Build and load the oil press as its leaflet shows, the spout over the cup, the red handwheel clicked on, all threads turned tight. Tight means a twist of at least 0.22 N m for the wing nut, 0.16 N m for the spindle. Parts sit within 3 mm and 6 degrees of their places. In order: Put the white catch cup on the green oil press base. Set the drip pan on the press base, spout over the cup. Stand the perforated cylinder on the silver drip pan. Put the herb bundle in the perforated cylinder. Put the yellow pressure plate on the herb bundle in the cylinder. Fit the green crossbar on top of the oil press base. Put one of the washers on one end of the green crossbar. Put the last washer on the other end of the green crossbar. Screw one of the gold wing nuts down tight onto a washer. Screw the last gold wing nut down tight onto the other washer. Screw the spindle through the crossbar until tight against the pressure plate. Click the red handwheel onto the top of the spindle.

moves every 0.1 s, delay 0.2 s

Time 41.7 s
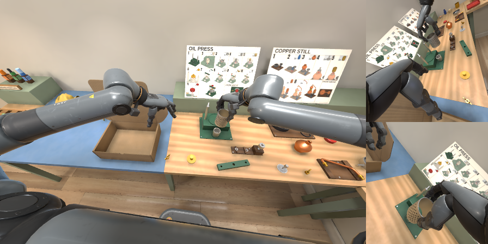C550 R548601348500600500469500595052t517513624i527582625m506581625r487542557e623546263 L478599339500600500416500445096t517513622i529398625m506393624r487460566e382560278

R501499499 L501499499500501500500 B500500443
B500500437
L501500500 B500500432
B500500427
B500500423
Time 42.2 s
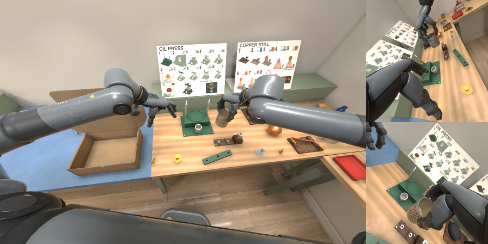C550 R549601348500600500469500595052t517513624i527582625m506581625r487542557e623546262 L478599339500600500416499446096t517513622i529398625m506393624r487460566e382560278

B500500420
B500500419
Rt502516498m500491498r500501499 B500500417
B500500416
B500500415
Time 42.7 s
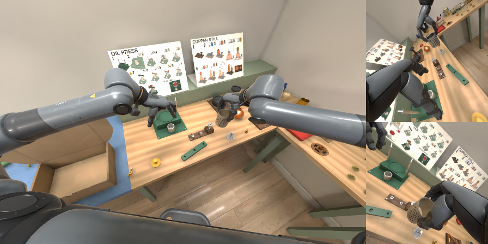C550 R549601348500600500469500595052t517513624i527582625m506581625r487542557e623546262 L478599339500600500416499446096t517513622i529398625m506393624r487460566e382560278

B500500416
B500500418
B500500421
B500500423
B500500427
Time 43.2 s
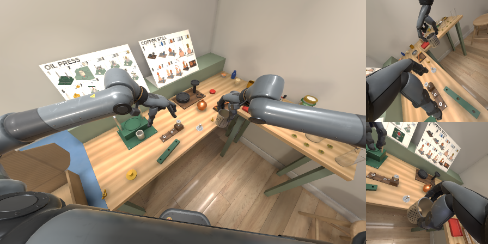C550 R549601348500600500469500595052t517513624i527582625m506581624r486543556e623546262 L478599339499600500416499446096t517513622i529398625m506393624r487460566e382560278

B500500431
B500500437
B500500442
B500500449
B500500455
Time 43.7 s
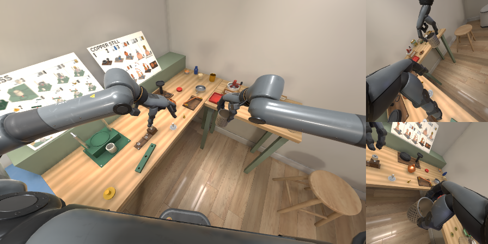C550 R549601348500600500469500595052t517513624i527582625m506581624r486543556e623546262 L478599339499600500416499446096t517513622i529398625m506393624r487460566e382560278

R499499500 B500500462
L499500499 B500500469
B500500477
B500500485
R498500500 L498500500 B500500492
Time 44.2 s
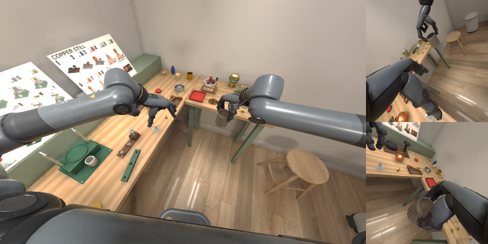C550 R548601348500600500469500595052t517513624i527582625m506581624r486543556e623546263 L478599339499600500416499446096t517513622i529398625m506393624r487460566e382560278

B503500498
B511500501
L500500501 B521500501
B531500501
B541500501
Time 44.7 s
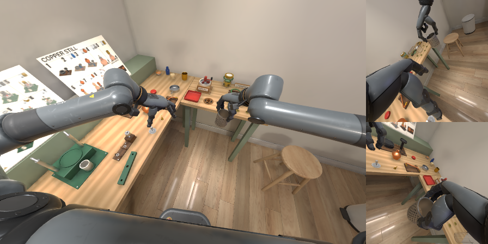C549 R548601348500600501469499595052t517513624i527582625m506581624r486543556e623546264 L478598339500600500416500446096t517513622i529398625m506393624r487460566e382560279

B549500501
R500500502 B556500501
B561500501
Rt500516498 B565500501
B567500501
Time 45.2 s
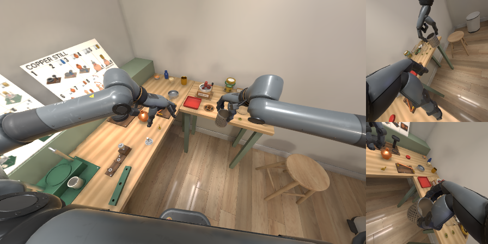C550 R548601348500600500469500595052t517513624i527582625m506581624r486543556e623546263 L478599339500600500416500446096t517513622i529398625m506393624r487460566e382560278

B567500501
B565500501
B562500501
B557500501
B551500501
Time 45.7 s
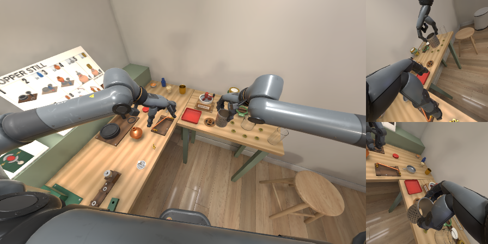C550 R548601348500600500469500595052t517513624i527582625m506581624r486543556e623546262 L478599339499600499416499446096t517513622i529398625m506393624r487460566e382560277

B543500500
B534500500
B525500500
B514500500
hold
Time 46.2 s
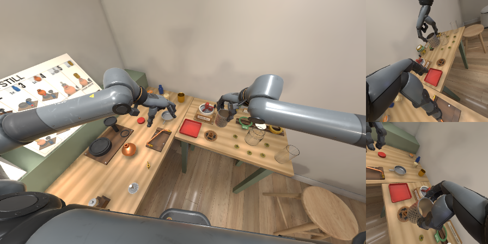C550 R548602348500600500469500595052t517513624i527582625m506581624r486543556e623546262 L478599339499600499416499446096t517513622i529398625m506393624r487460566e382560277

hold
L499502502 B500500500
L499508511500498500500
L499517523500496500500
L497523532500495500500
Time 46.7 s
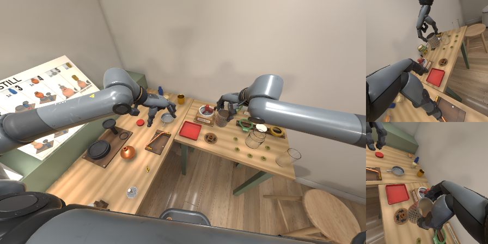C550 R548601348500600500469500595052t517513624i527582625m506581624r486543556e623546263 L478599339500600500416499446096t517513622i529398625m506393624r487460566e382561279

L496527537501495500500
L496530541501494500500
L496533544501493500500
L496534546501493500500
L496534546501493500500
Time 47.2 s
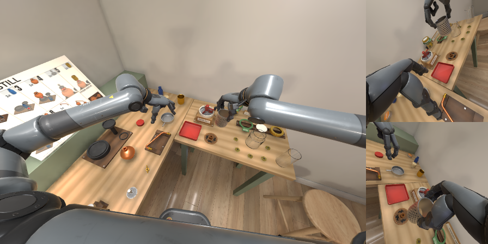C550 R548601348500600500469500595052t517513624i527582625m506581624r486543556e623546263 L476612357500600499421499438096t517513622i529398625m506393624r487460566e388570285

L496533545501493500500
L496533543501493500500
L496532541501493500500
L496529534501494500500
L497525526502496500500
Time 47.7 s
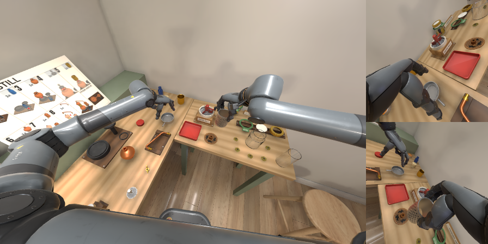C550 R548601348500600500469500595052t517513624i527582625m506581624r486543556e623546263 L474628378500600499429499430096t517513622i529398625m506393624r487460566e401580294

L498518516502498500500
L499511506
L499504502501499500500
L500501500
hold
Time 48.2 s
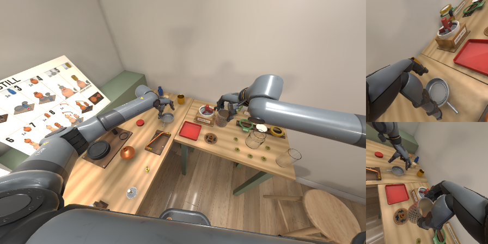C550 R548601348500600500469500595052t517513624i527582625m506581624r486543556e623546263 L473642393500600500434500425096t517513622i529398625m506393624r487460566e410585299

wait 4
L500499499
hold
hold
hold
L500506501499501500500
L500514502499503500500
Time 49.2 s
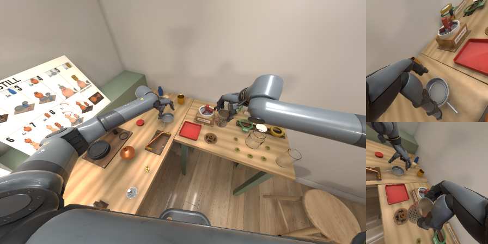C550 R548601348500600500469500595052t517513624i527582625m506581624r486543556e623546263 L473642393500600501435500424096t517513622i529398625m506393624r487460566e410585299

L501523503500504500500
L500528503500504500500
L500525502
L500518501500501500500
L500509500
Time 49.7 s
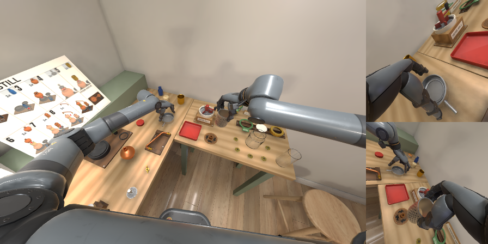C550 R548601348500600500469500595052t517513624i527582625m506581624r486543556e623546263 L473651394500600500431500428096t517513622i529398625m506393624r487460566e414587300

hold
Li501495498
Li501494498
Lt500497501i500499500m500504501
Lt499492502i499507501m500510501
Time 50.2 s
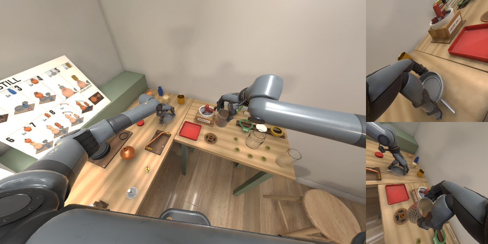C550 R548601348500600500469500595052t517513624i527582625m506581624r486543556e623546263 L473656394500600499430500428096t517513622i529398625m506393624r487460566e416589300

Lt499488502i499511501m500512501
Lt500497501i500502500m500499500
L500500500t500493502i500503501m500501500r500500499
Lt501485503i500507502m500506500r500500497
Lt501480503i499511502m500510500
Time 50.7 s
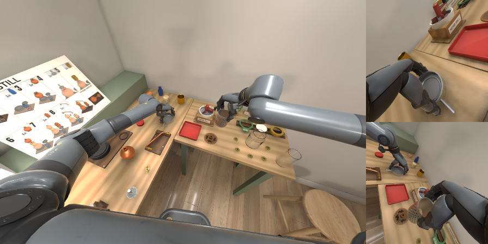C550 R548601348500600500469500595052t517513624i527582625m506581624r486543556e623546263 L473656394500600499430500428090t517508623i528401625m506400625r487460566e416589300

Li499511502r500500497
Li499513501m500510500r500500497
Lr500500497
Lr500500497
L500499499t501482502i499511501r500500497
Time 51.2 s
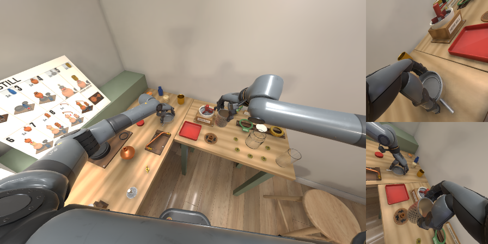C550 R548601348500600500469500595052t517513624i527582625m506581624r486543556e623546263 L473656394500600499430500428085t517504624i528402625m506402625r487460562e416589300

L499495499
L499490498r500499498
L498480495500498500500e487492497
L496471490500496500500e479490493
L494463484501495500500r500499499e473488489
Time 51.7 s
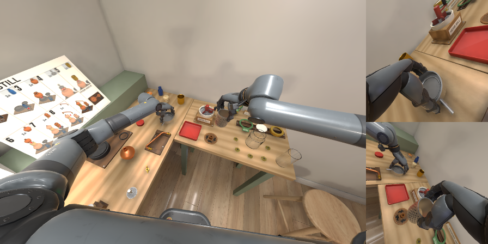C550 R548601348500600500469500595052t517513624i527582625m506581624r486543556e623546263 L473654393500600499430499428085t517504624i528403625m506402625r487459558e415588300

L492459479500494500500e471488485
L491457476500492499500e472487484
L491457475500492499500
L491457475499492500500
L490457475499492500500
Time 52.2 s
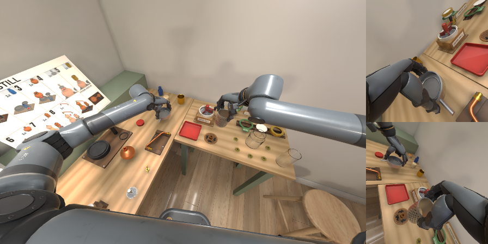C550 R548601348500600500469500595052t517513624i527582625m506581624r486543556e623546263 L469633383500600501440501420085t517504624i528403625m506402625r487458557e401582293

L490457475500492500500
L490458475500492500500
L492461478499493500500
L493467481499494500500
L495476487499495500500
